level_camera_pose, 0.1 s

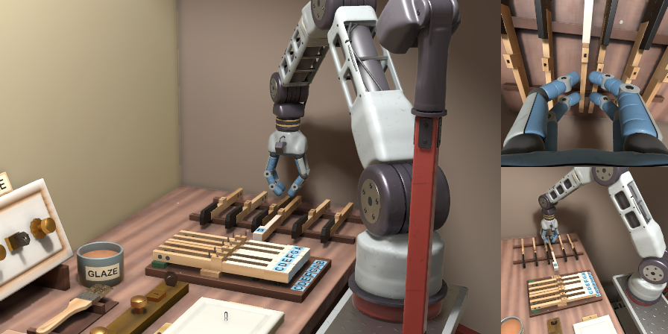R 92 624 1950, 0 100 0, -97 0 26, 13, tips 19 -15 147, 18 14 147, -18 15 147, -18 -14 147. Camera 708, 0 28 96, 100 -1 0
R523656737500600500403500526013t500500500i500500500m500500500r500500500

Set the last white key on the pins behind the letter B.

R526660742500600500407500536013t500499500
